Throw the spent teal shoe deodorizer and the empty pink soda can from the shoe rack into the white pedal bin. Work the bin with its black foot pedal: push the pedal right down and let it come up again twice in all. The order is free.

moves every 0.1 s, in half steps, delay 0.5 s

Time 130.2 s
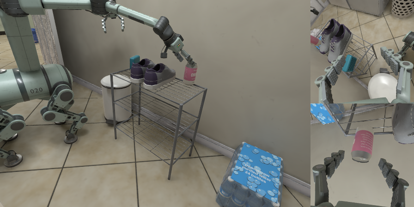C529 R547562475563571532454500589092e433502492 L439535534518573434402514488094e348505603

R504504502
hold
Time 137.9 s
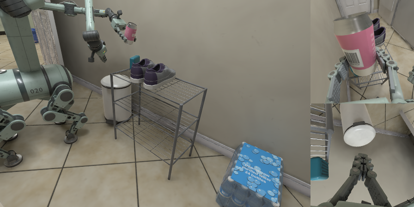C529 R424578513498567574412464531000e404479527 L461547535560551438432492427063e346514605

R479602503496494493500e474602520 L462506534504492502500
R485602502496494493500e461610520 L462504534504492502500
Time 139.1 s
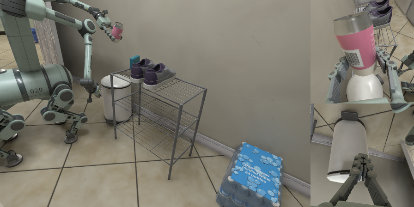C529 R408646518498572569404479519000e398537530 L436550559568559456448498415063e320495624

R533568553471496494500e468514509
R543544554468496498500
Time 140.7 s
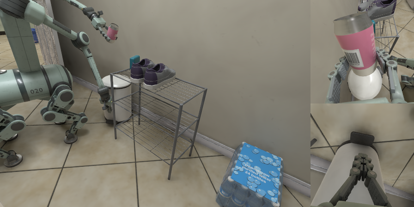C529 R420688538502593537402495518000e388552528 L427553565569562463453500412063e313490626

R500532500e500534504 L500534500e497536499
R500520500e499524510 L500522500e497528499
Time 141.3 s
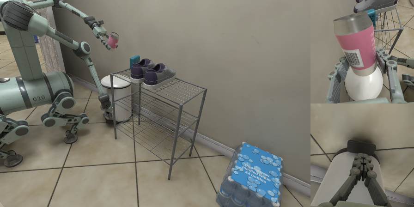C529 R420702538502593537402495518000e388566527 L427568566569562463453500412063e313504626

hold
R501508502
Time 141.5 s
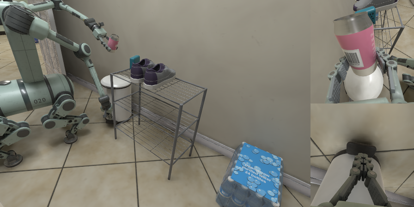C529 R420704538502593537402495518000e388569528 L427569566570562463453500412063e312507626

R501518506
R503528510e493530481 L500500500
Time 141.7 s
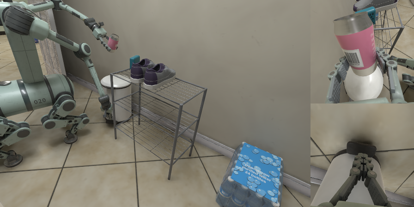C529 R420704538502593537402495518000e388569529 L427569566569562463453500412063e312507626

R503536512501500502500e486540476
R502534511e486540476
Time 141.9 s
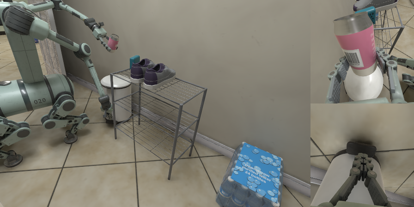C529 R420704538502593537402495518000e388569528 L427569566569562463453500412063e312507626

R500530504e489532477
R501526502e491528477
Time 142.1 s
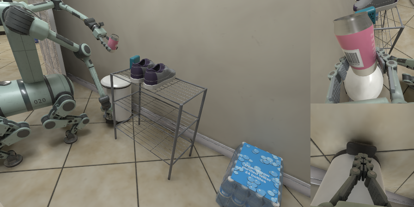C529 R421705538502593537402495518000e388569528 L427569566569562463453500412063e312507626

R501532502e493532472
R500536500
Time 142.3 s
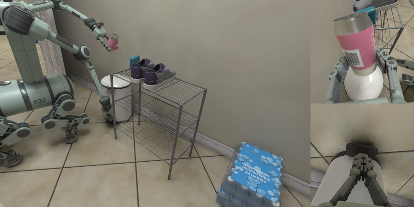C529 R421707539502593537402495518000e387572526 L427569566569562463453500412063e312507626

R500536500
R500532500
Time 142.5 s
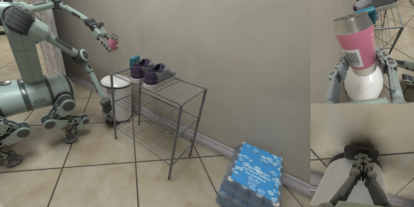C529 R421712540501593538402494517000e386577523 L427569566569562463453500412063e312507626

R500526500 L500502500
R500520500e491522480 L498508492
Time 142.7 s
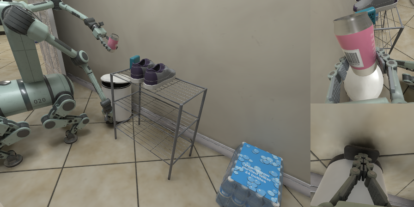C529 R421714540501593538402494517000e385579521 L427569566570562463453500412063e312507626

R499516498e488520484 L494518485501500502500
R498502501 L503496505500500500500
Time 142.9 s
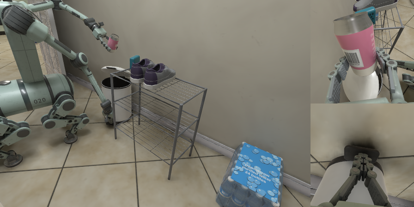C529 R421716540501593538402494517000e385582519 L427569566570562463453500412063e312507626

hold
hold
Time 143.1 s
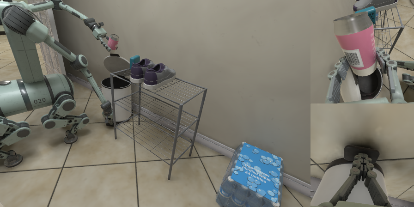C529 R421719540501593538402494517000e385584516 L427569566569562463453500412063e312507626

L500502500
hold
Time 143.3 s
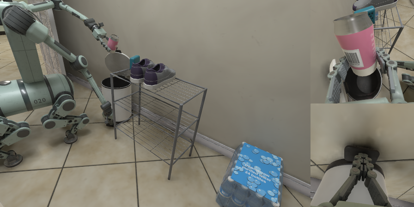C529 R421719540502593538402494518000e385585515 L427570564569562463453500412063e313507626

R500502500 L498504497
R500506500 L496510489
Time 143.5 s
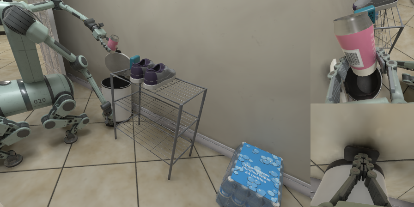C529 R421719540502593537402495518000e385585515 L427569566570562463453500412063e313507626

L491524480502498503500
L486546471503496505500
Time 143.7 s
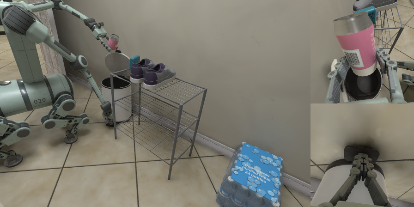C529 R421719540502593537402495518000e385585515 L427569566569562463453500412063e313507626

L485568474504494507500
L486584487503492510500
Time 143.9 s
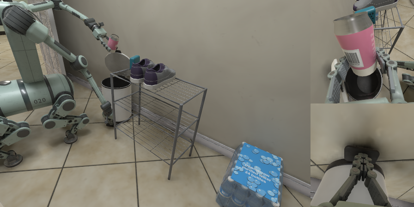C529 R421719540502593537402495518000e385585515 L427569565569562463453500412063e313507626

L489594504503492510500e513558502
Re493510492 L491596517503494510500e509554499
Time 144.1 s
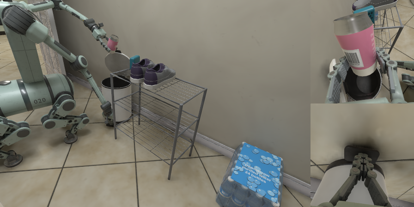C529 R421719540501593538402494518000e385585515 L427570564569562463453500412063e313507626

L492596521505494509500e507552500
L492596526505492509500e507558496
